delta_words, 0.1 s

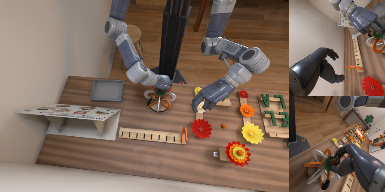R 61 723 392, 1 100 0, 98 -1 22, 26, tips 14 26 124, 24 67 125, 7 66 125, -10 43 56, -22 42 51. L 221 604 238, -8 93 -35, 94 18 28, 63, tips 15 -8 124, 24 -85 126, 6 -86 125, -10 -40 66, -21 -39 59. Base. Camera 908, -3 90 43, 100 4 0

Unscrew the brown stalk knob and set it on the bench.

R left 2 up 1 away 2 cw 23 open 9t500496500i500504500m500506500r500498504l500499503 L up 1 away 1 tipaway 0 close 1t500500500i500499500m500501500r500500500l500500500 B500500500
